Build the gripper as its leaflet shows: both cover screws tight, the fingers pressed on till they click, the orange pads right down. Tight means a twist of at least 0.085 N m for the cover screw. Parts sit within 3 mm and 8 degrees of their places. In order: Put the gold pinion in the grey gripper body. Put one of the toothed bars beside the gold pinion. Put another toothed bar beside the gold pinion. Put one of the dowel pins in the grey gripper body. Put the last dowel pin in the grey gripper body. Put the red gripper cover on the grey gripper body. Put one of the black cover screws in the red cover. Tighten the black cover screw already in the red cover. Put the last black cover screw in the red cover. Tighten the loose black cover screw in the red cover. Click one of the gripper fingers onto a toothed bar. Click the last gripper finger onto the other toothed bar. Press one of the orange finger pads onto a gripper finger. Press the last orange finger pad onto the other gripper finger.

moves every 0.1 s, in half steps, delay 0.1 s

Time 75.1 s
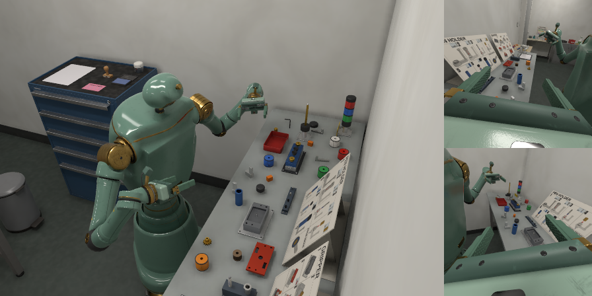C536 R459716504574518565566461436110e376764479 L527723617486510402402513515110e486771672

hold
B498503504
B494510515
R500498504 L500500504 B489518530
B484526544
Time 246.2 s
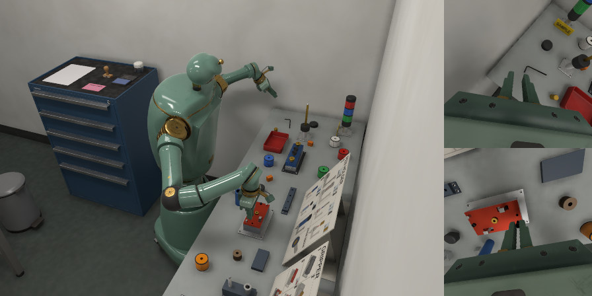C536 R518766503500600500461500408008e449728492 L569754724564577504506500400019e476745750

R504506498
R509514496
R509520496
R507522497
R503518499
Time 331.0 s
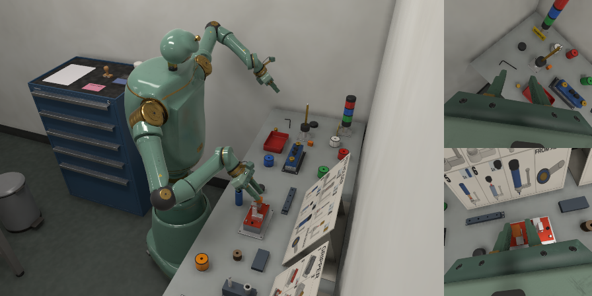C536 R529753519563573474462500407029e441720485 L566728691560579513521499402048e487661735

R471494402499500494500 L539544421498466508500e618668438
R468496398497500493500 L543546423498466508500e603648416
R468498398497500493500 L549544424498466508500
R471498402497500493500 L551546428498468508500
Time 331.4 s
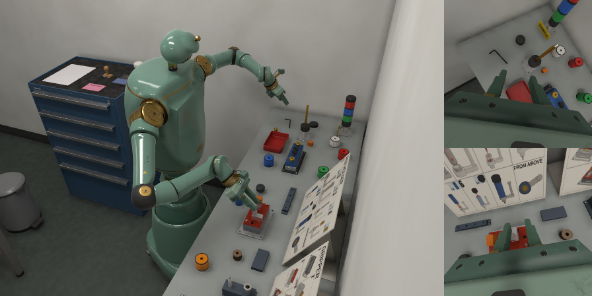C536 R524750500566570473463500407029e426709477 L575737674551583525545499411048e511694724

R475498419499500494500 L558548432499468506500
R482498442 L564550438497470505500
R491498469 L568552446495470504500
R496498491498500499500 L570554454495472504500
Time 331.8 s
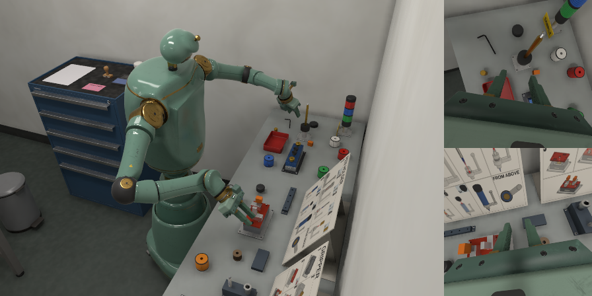C536 R518750482569567473463500407029e413698474 L589748658538586534566500425048e529711696

L572558460496474502500
L569564465496476502500
R500500500 L556576473497480501500
L544582485497486498500
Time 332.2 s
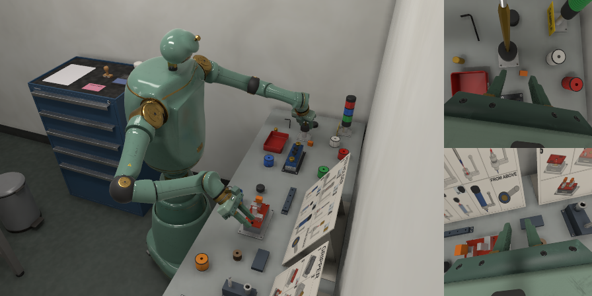C536 R518750482569567472463500407029e413698474 L603762649527588538580501440048e535714674

L528570496498492496500
L516550505
L507528507
L504512505
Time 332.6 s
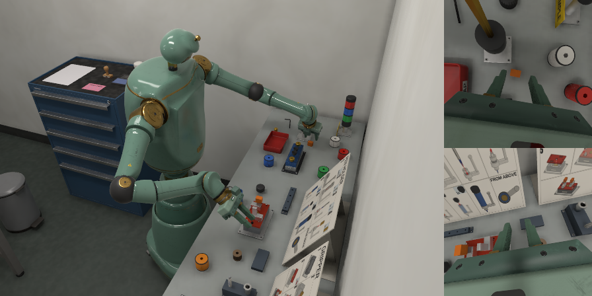C536 R518750482569567472463500407029e413699474 L608775648526588539583501444048e535716667

hold
hold
L501498503500500500500
hold
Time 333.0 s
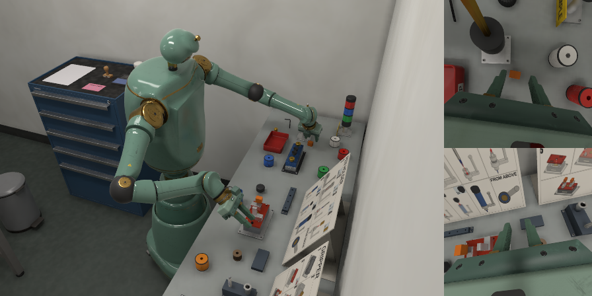C536 R518750482569567472463500407029e413699474 L608776648526588539583500444048e535716667

hold
L499508506
L498518511
L500524512
